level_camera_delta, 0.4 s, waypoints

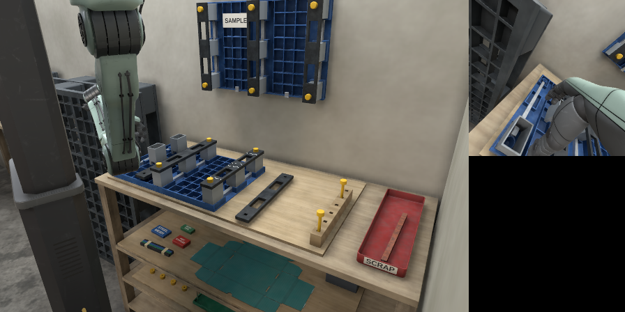R -458 498 1314, 1 100 0, 55 -1 83, 105, tips 20 -6 149, 31 118 150, 8 117 150, -13 48 80. Base. Camera 1447, -1 40 92, 100 3 0

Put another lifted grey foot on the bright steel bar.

R596492531500500501499t500500500i500499500m500500500r500500499 B500500500
